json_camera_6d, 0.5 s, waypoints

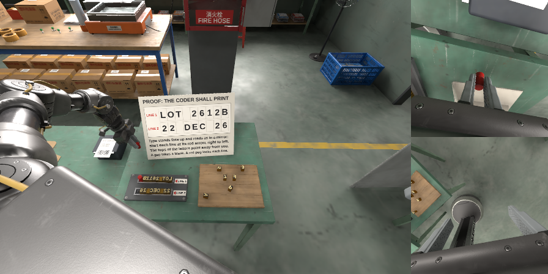R 463 132 342, 0 64 77, 88 36 -30, 110. L -341 35 896, 31 62 72, 3 -76 65, 17. Base. Head 28 50. Camera 742, 0 -64 -77
{"right": {"position": [0.463, 0.132, 0.342], "rotation": [0.468, -0.676, 0.569, 0.884, 0.358, -0.301], "gripper": 0.110}, "left": {"position": [-0.341, 0.035, 0.896], "rotation": [-0.952, 0.177, 0.251, 0.029, -0.763, 0.646], "gripper": 0.017}, "base": [0.000, 0.000, 0.000], "head": [0.487, 0.871]}

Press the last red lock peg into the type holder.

{"right": {"position": [0.463, 0.131, 0.342], "rotation": [0.468, -0.676, 0.569, 0.884, 0.359, -0.301], "gripper": 0.110}, "left": {"position": [-0.349, 0.042, 0.841], "rotation": [-0.952, 0.177, 0.252, 0.029, -0.763, 0.646], "gripper": 0.009}, "base": [0.000, 0.000, -0.001], "head": [0.485, 0.871]}
